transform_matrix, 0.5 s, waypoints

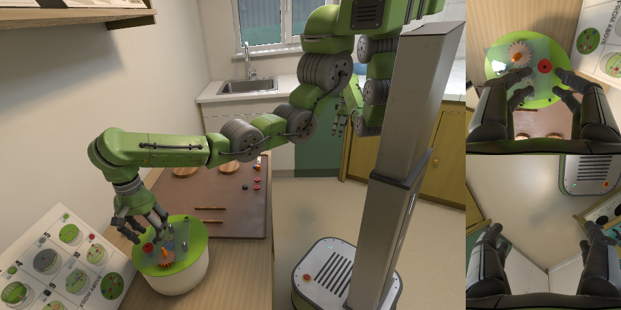R 251 -384 35, 0 0 -100, 0 100 0, 126, tips 18 -74 147, 18 74 147, -18 74 147, -18 -74 147. L 253 750 179, 0 -1 -100, 76 64 -1, 34, tips 18 25 147, 18 -25 147, -18 -24 147, -18 24 147. Base. Camera -267 874 647, 66 -57 -49, -69 -71 -12
right matrix: -1.000 0.000 -0.001 0.251 0.000 1.000 -0.001 -0.384 0.001 -0.001 -1.000 0.035; gripper: 0.126; thumb: 0.018 -0.074 0.147; index: 0.018 0.074 0.147; middle: -0.018 0.074 0.147; ring: -0.018 -0.074 0.147
left matrix: -0.645 0.765 -0.002 0.253 0.765 0.644 -0.006 0.750 -0.004 -0.005 -1.000 0.179; gripper: 0.034; thumb: 0.018 0.025 0.147; index: 0.018 -0.025 0.147; middle: -0.018 -0.024 0.147; ring: -0.018 0.024 0.147
base: 0.000 0.000 0.000

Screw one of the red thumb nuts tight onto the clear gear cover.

right matrix: -1.000 0.000 0.000 0.251 0.000 1.000 -0.001 -0.384 0.000 -0.001 -1.000 0.035
left matrix: -0.644 0.765 -0.002 0.253 0.765 0.644 -0.006 0.751 -0.004 -0.005 -1.000 0.179; ring: -0.018 0.025 0.147
base: -0.002 0.002 0.005
